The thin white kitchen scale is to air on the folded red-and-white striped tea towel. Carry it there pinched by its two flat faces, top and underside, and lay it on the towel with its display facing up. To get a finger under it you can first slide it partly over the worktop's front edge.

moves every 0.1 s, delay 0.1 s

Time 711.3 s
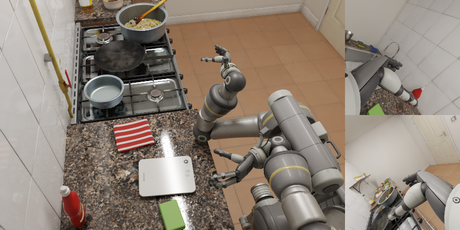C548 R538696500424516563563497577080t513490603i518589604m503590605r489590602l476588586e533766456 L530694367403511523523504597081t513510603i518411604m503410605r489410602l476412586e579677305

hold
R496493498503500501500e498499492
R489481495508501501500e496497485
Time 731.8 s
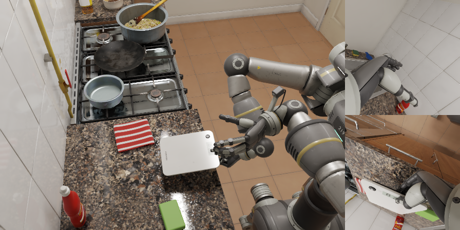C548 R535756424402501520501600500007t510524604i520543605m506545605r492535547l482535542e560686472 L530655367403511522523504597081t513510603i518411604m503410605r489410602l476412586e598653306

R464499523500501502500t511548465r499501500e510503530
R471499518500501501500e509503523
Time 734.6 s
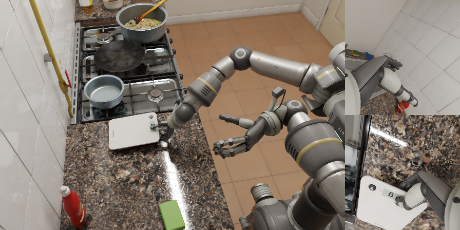C548 R480770461411543516543590492018t512520604i521550606m506551605r491536548l481535543e567694488 L530655367403511522523504597081t513510603i518411604m503410605r489410602l476412586e598653306

R499503500497500483500t501494501i500516498m499514499r500499504l501498505
R499503500497500483500t501494501i498517498m499515499r501498507l500499503
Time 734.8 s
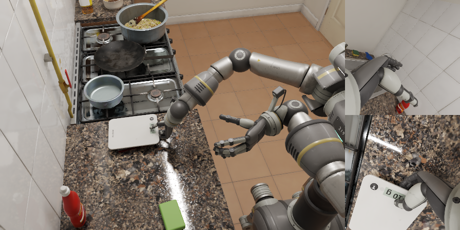C548 R480771461416552516551585491028t512518604i521558605m506558605r491535550l482534545e566695485 L530655367403511522523504597081t513510603i518411604m503410605r489410602l476412586e598653306

R499502500497500486500t501497501i497512498m499512499r501499506l501499504
R500502499498500490500i499503501m500504500r500500506l501499503
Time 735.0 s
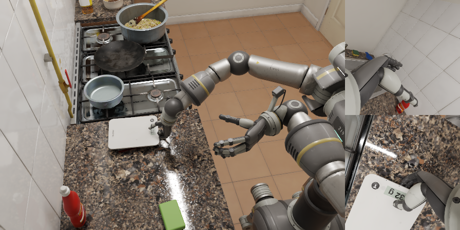C548 R480772461422561514560579489040t513514605i519568603m505566604r492534554l482534547e564696482 L530656367403511522523504597081t513510603i518411604m503410605r489410602l476412586e598653306

R500501499499500495500t500501500i500496502m500498501r500500504
R500501500500500498500m500497502r500500501l500500501
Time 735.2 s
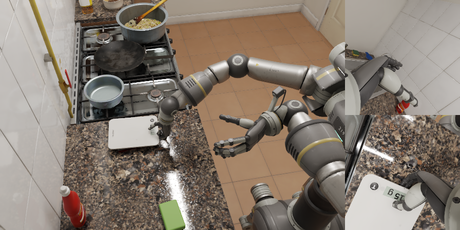C548 R480772460425565513564576488038t513515605i519566605m505566605r492534557l482533549e563697481 L530656367403511522523504597081t513510603i518411604m503410605r489410602l476412586e598653306

Rm500497502r500500499l500500501
Rm500498500
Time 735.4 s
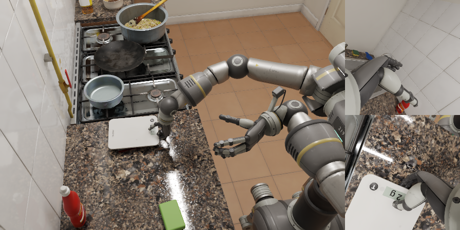C548 R480772461426565514564576488036t513515605i519564605m505564606r492534557l482533550e563697480 L530656367403511522523504597081t513510603i518411604m503410605r489410602l476412586e598653306

R501500500
R507500499500500499500r500500499
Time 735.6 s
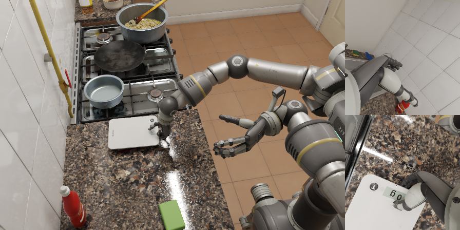C548 R480772460426565514564576488036t513515605i519564605m505563605r492534556l482533550e563697481 L530656367403511522523504597081t513510603i518411604m503410605r489410602l476412586e598653306

R514500498500500497500
R519499497499500496500
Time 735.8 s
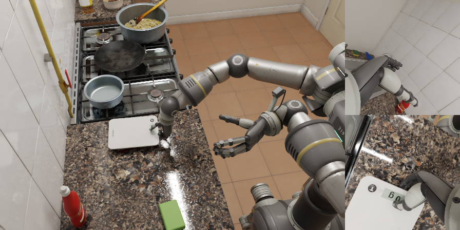C548 R483772460427567514566574488035t513515605i519564605m505563605r492534556l482533550e564696482 L530656367403511522523504597081t513510603i518411604m503410605r489410602l476412586e598653306

R520499496499500496500
R524498496499500497500
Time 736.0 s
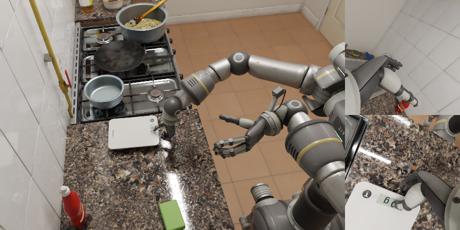C548 R487772459429569513568572488035t513515605i519564605m505563605r492534556l482533550e565695485 L530655367403511522523504597081t513510603i518411604m503410605r489410602l476412586e598653306

R528494495500500498500t500499500i500501500m500501500
R528481496t500496500i500504500m500505500
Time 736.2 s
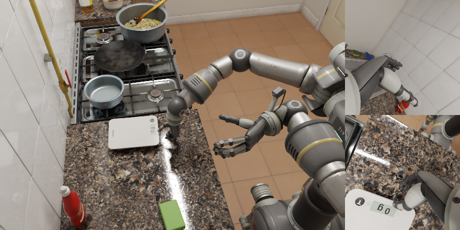C548 R495770458430570513569571488036t513515605i519564605m505564605r492534556l482533550e568693489 L530656367403511522523504597081t513510603i518411604m503410605r489410602l476412586e598653306

R526468496500500499500t500492500i500508500m500508500e513477519
R522459496t500489500i500510500m500510500e513475516
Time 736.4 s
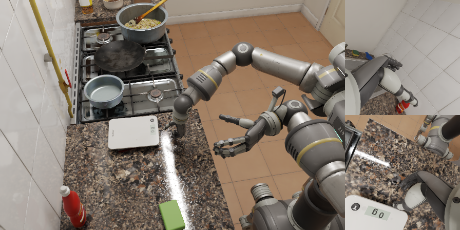C548 R499764457430570513569571488043t513512605i519567605m505567605r492534556l482533550e571688494 L530655367403511522523504597081t513510603i518411604m503410605r489410602l476412586e598653306

R519455496499500498500t500488500i500511500m500511500e513478514
R515460497499500497500t500488500i500511500m500511500e510483510
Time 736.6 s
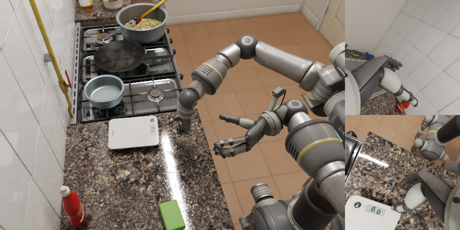C548 R503755456431571512570570487056t513505605i519574606m505574605r492534556l482533550e574683497 L530655367403511522523504597081t513510603i518411604m503410605r489410602l476412586e598653306

R511470498t500488500i500511500m500512500e507486506
R506483499t500489499i500511499m500512500e504494504
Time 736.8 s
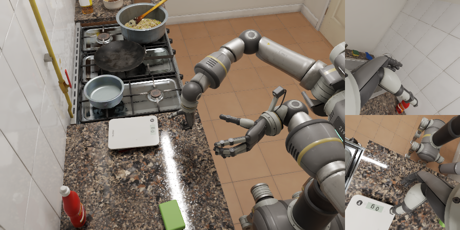C548 R506747456432572512571569487075t513496605i520584606m505583605r492534556l482533550e575680498 L530656367403511522523504597081t513510603i518411604m503410605r489410602l476412586e598653306

R502494500500500499500t500492499m500509500e501498501
Ri500504499
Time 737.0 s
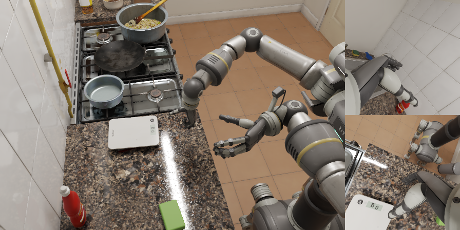C548 R507746456432573512572569487080t513491604i520588605m505588605r492534556l482533550e576679499 L530656367403511522523504597081t513510603i518411604m503410605r489410602l476412586e598653306

R499500500
hold
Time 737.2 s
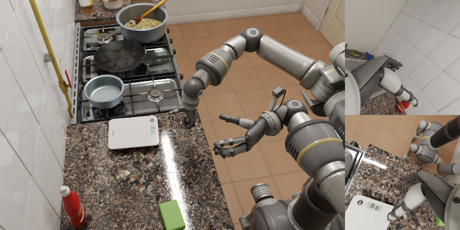C548 R507746456433573512572569487080t513490603i520589604m505590605r492534556l482533550e576679499 L530656367403511522523504597081t513510603i518411604m503410605r489410602l476412586e598653306

hold
hold
